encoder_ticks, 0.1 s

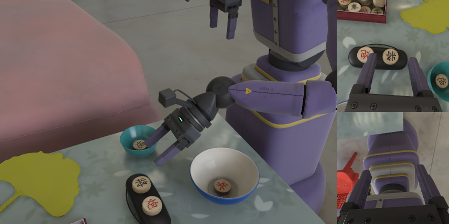R joints 82 18 -70 144 87 -115 122, 226 -27 272, 0 0 -100, 0 -100 0, 68. L joints 38 44 -50 102 -1 -49 -119, 494 173 134, 81 -3 -58, -3 -100 0, 48. Torso joints 124. Camera 666 629 599, -32 -73 -60, -91 42 -2
2986,2250,1256,3685,3039,739,3431,68,2484,2544,1482,3208,2042,1492,698,48,124

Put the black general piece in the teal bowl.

2986,2250,1256,3684,3039,739,3431,68,2476,2507,1476,3131,1999,1543,713,48,124
